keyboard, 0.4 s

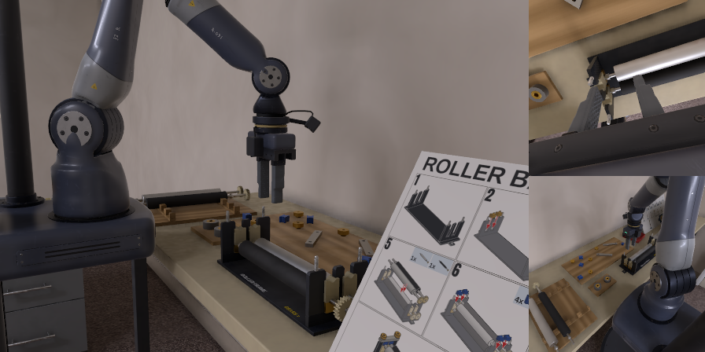R 12 193 910, 0 100 -1, 47 0 -88, 43. Base. Camera 337, 0 17 99, 100 0 0

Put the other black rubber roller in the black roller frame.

> a30 w92 e1
